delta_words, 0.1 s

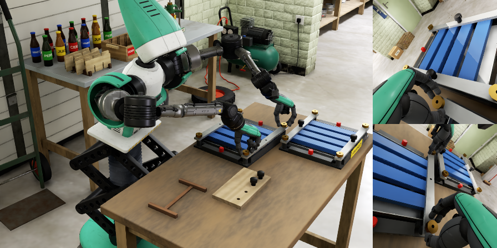R 212 876 1513, 0 100 0, 87 0 49, 27, tips 15 26 124, 24 68 125, 6 68 125, -10 41 66, -21 39 60. L 392 877 1732, 1 100 -1, -97 0 -23, 27, tips 15 -26 125, 24 -68 126, 6 -68 126, -10 -41 66, -21 -39 60. Base. Camera 940, 0 45 89, 100 0 0

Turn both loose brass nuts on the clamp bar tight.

R right 1 down 1 ccw 18 close 6t500502500i500496500m500497500r500500500l500500500 L down 1 tipaway 1 ccw 19 close 8t500497500i500504500m500503500r500500500l500500500 B500500500
